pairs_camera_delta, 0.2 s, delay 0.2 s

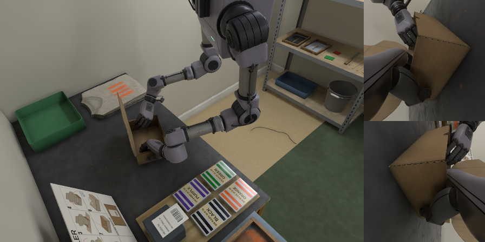R -224 25 1346, -60 69 41, 25 65 -72, 3, tips 10 39 123, 21 56 123, 5 58 125, -12 59 121, -31 59 109. L -158 166 1179, -61 60 52, 30 78 -55, 17, tips 13 -34 123, 22 -66 125, 5 -65 125, -12 -64 122, -31 -62 110. Base. Camera 978, -6 -71 -70

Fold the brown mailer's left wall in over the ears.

R: position x=+1 y=+2 z=+3 rotation rx=-0.1 ry=+0.2 rz=+0.0 grip=-3 thumb thumb_x=+8 thumb_y=+32 thumb_z=-17 index index_x=-1 index_y=-12 index_z=-5 middle middle_x=+0 middle_y=-11 middle_z=-5 ring ring_x=+0 ring_y=-5 ring_z=-2 little little_x=+1 little_y=-2 little_z=-1 | L: position x=+2 y=-2 z=+2 rotation rx=-0.9 ry=-1.4 rz=+0.8 grip=+2 thumb thumb_x=+0 thumb_y=+1 thumb_z=+0 index index_x=+0 index_y=-1 index_z=+0 middle middle_x=+0 middle_y=-1 middle_z=+0 ring ring_x=+0 ring_y=-1 ring_z=+0 little little_x=+0 little_y=-2 little_z=+0
